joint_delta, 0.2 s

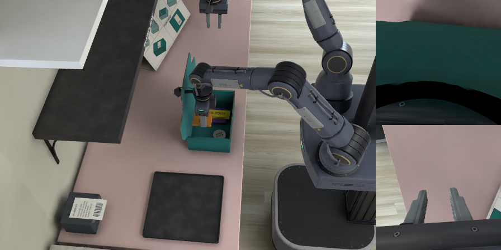R joints 9 30 2 61 -21 86 -95, 544 -363 217, 1 1 -100, 100 -2 1, 34. L joints -28 47 -12 71 -11 69 22, 550 51 117, 0 0 -100, -3 -100 0, 54. Torso joints 485. Base. Camera 396 1091 1412, 13 -61 -78, -99 -11 -7

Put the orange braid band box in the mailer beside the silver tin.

L512522499523499453500498 B500500500
